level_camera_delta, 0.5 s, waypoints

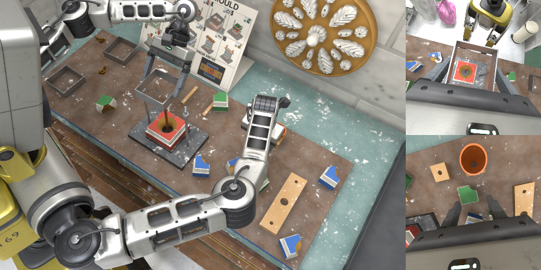R 178 945 586, 9 99 14, 82 0 -57, 59. L -113 788 673, -34 76 -56, -84 2 54, 97. Base. Camera 1893, 0 84 54, 100 0 0

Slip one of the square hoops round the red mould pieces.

R498499502500500500500 L509621491497505499488 B500500500
